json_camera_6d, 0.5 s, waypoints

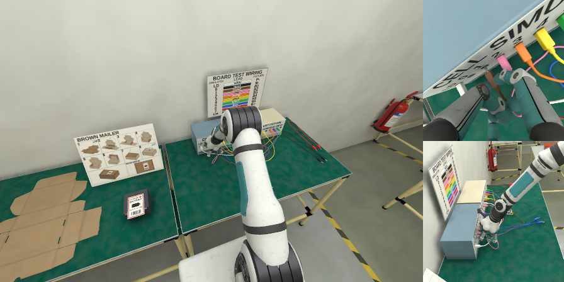R -1 38 1124, -17 29 94, 28 93 -24, 39, tips 0 28 100, 11 -1 143, 16 22 109, -16 22 108, -12 0 144. Base. Camera 1731, 0 -73 -68
{"arm": {"position": [-0.001, 0.038, 1.124], "rotation": [0.945, -0.226, 0.235, 0.281, 0.930, -0.237], "gripper": 0.039, "thumb": [0.000, 0.028, 0.100], "index": [0.011, -0.001, 0.143], "middle": [0.016, 0.022, 0.109], "ring": [-0.016, 0.022, 0.108], "little": [-0.012, 0.000, 0.144]}, "base": [0.000, 0.000, 0.000]}

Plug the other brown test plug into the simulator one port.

{"arm": {"position": [-0.004, 0.032, 1.129], "rotation": [0.945, -0.226, 0.235, 0.281, 0.930, -0.235], "gripper": 0.039, "thumb": [0.000, 0.029, 0.100], "index": [-0.002, -0.002, 0.136], "middle": [0.016, 0.022, 0.109], "ring": [-0.016, 0.022, 0.108], "little": [0.001, -0.001, 0.136]}, "base": [0.000, 0.000, 0.000]}
